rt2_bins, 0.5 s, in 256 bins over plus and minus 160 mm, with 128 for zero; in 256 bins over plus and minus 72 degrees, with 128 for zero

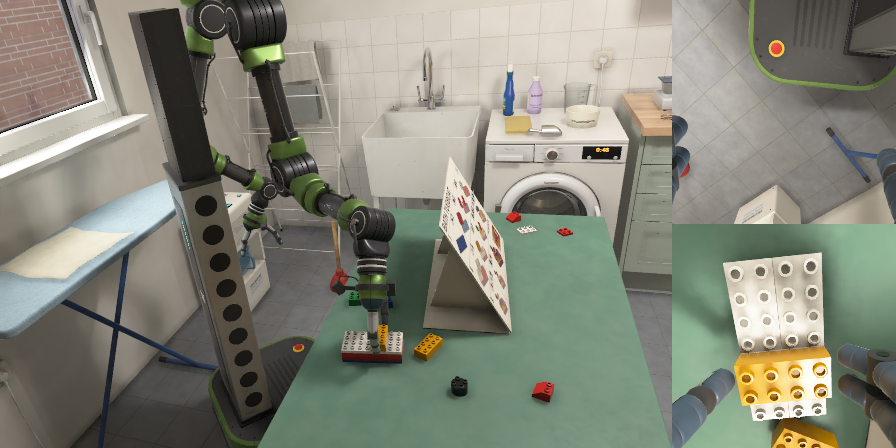R 70 -709 934, 2 0 -100, 61 79 1, 71, tips 0 -43 145, 12 45 146, -12 45 146. L 103 220 722, 4 0 -100, -100 0 -4, 126, tips 0 75 145, 12 -74 147, -12 -74 147. Base. Camera -340 -1459 1627, 37 81 -44, 88 -46 -11

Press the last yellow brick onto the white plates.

0 129 119 164 128 128 104 101 128 128 127 128 128 128 128 128 128 128 128 128 128 128 128 0 128 128 128 128 128 128 128 128 128 128 128 128
